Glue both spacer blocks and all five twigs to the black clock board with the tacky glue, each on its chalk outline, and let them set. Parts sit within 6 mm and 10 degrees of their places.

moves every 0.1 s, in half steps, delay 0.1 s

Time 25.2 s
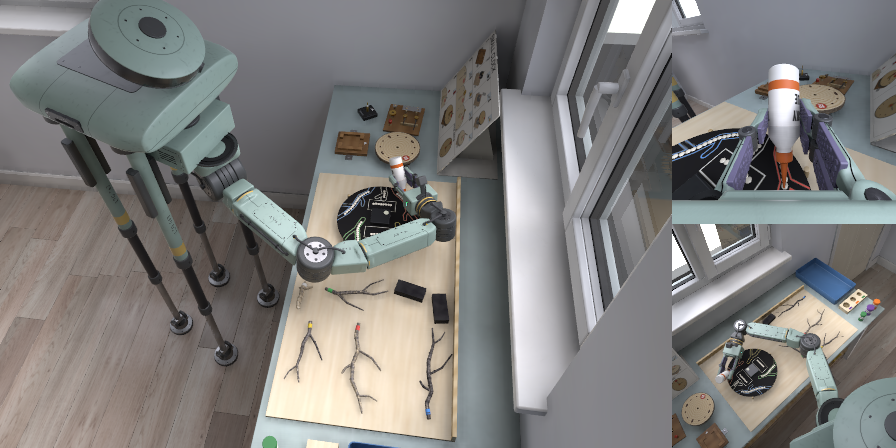C551 R534807536461520590592505538037e472789454

R511500455
R516500455
R519500456
R522500459
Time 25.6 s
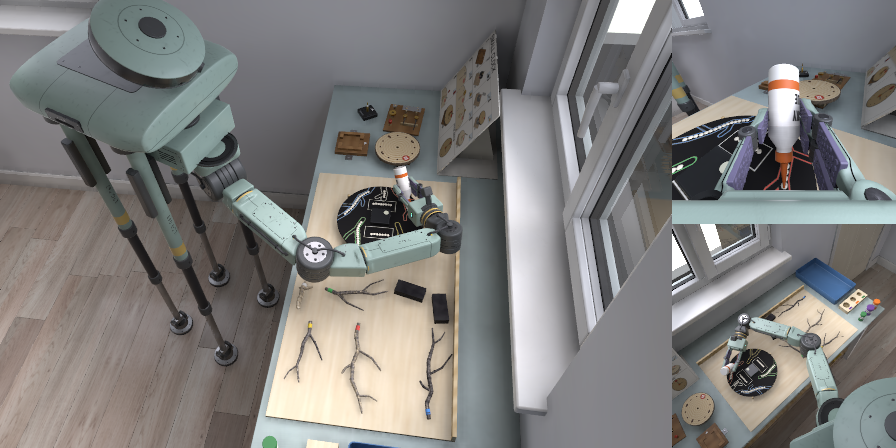C551 R537807526462520590592505538037e472788453

R521498463
R515488475
R502480488
R473484493
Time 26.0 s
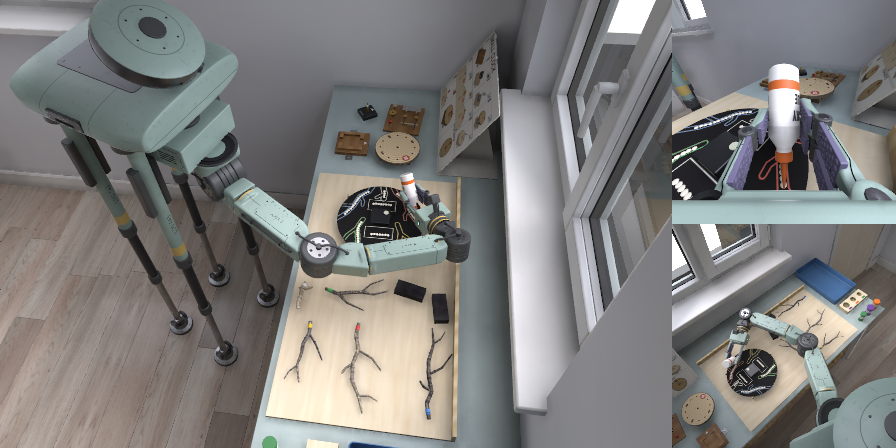C551 R540805520461520590592505538037e474787456

R447494488e452496450
R433500486
R435502486
R461512489
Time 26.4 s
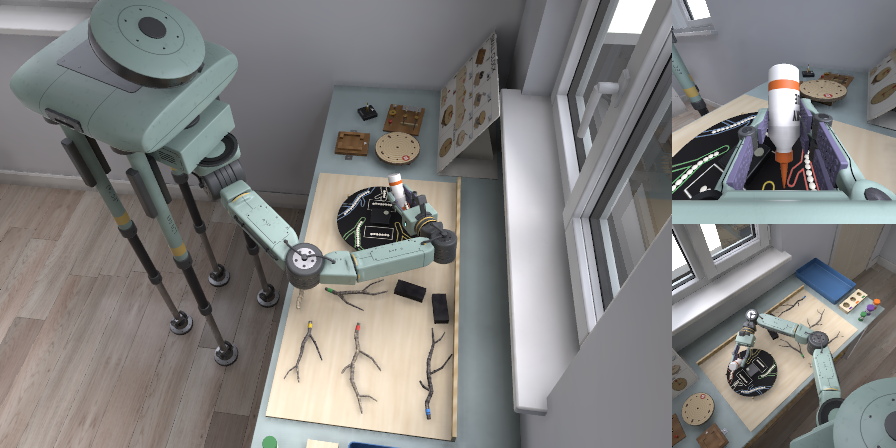C551 R528804517462520590592505538037e463787445

R487520487
R502516475
R507506462
R505500455
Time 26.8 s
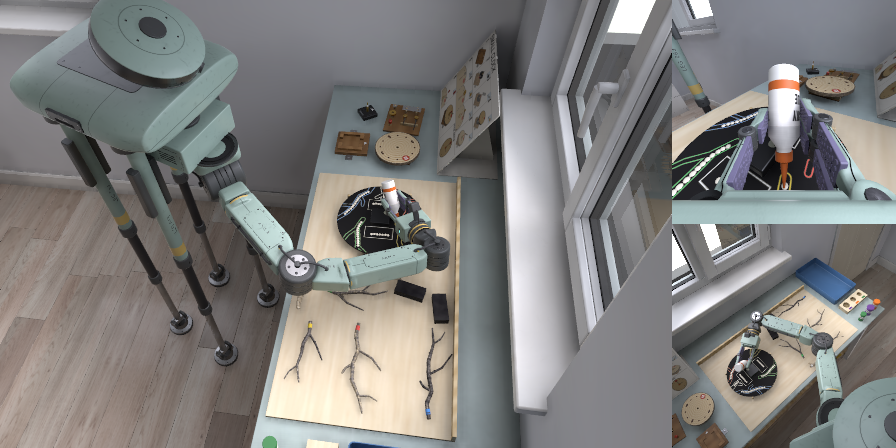C551 R527807513462520590592505538037e461789444

R500498456
R495498454
R493500453
R497500453
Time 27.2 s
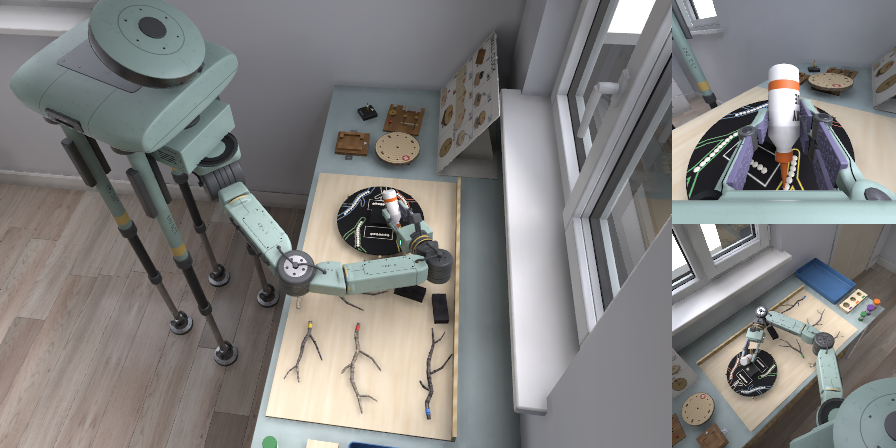C551 R526807503462520590592505538037e460788443

R502498456e502490501
R503488472e508484501
R502480488
R501484498
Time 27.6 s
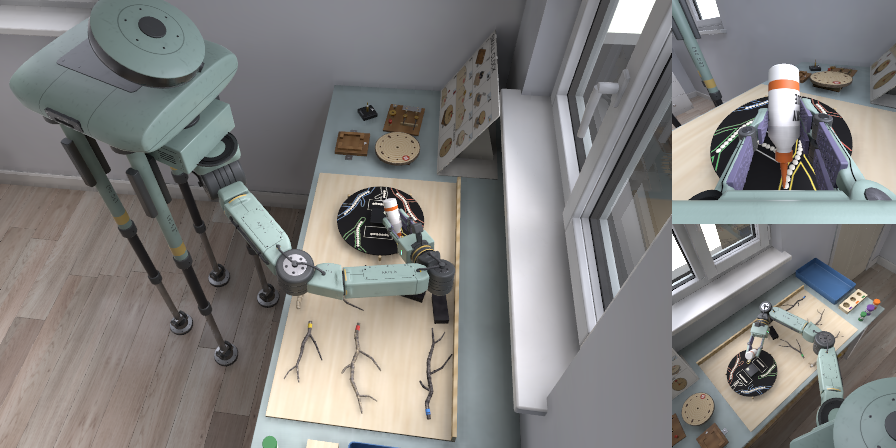C551 R527806496462520590592505538037e460786443

hold
hold
hold
R504470493498500493500
R509444480497502484500
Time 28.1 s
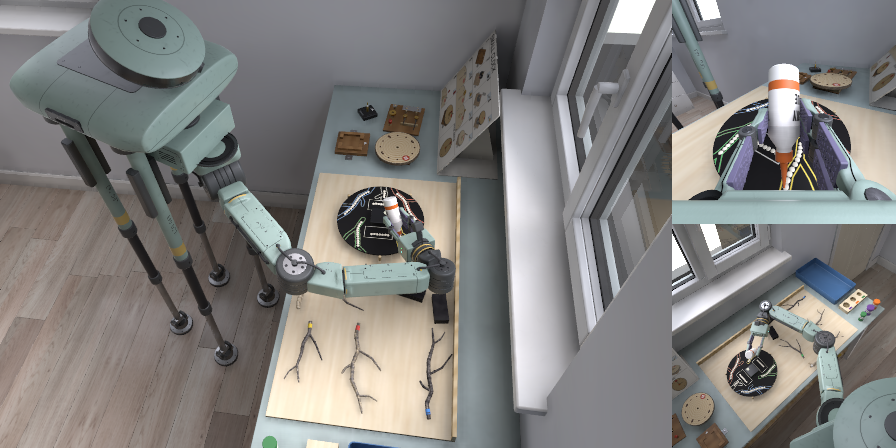C551 R527804496461520590592505538037e460784443

R518442460492504468500
R528460444486506453500
R531472434485506446500e486452487
R530478432483506445500
